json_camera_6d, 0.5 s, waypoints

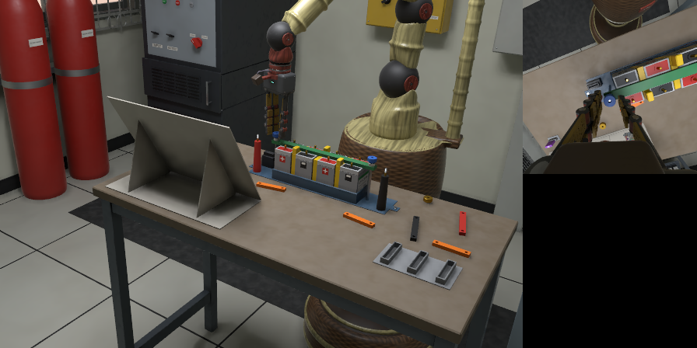R 48 -135 1637, -3 90 43, 62 35 -70, 34. Base. Camera 713, 2 -91 -42
{"arm": {"position": [0.048, -0.135, 1.637], "rotation": [0.785, -0.244, 0.569, 0.618, 0.351, -0.703], "gripper": 0.034}, "base": [0.000, 0.000, 0.000]}

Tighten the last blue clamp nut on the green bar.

{"arm": {"position": [0.048, -0.135, 1.638], "rotation": [0.624, -0.318, 0.714, 0.781, 0.288, -0.554], "gripper": 0.034}, "base": [0.000, 0.000, 0.001]}
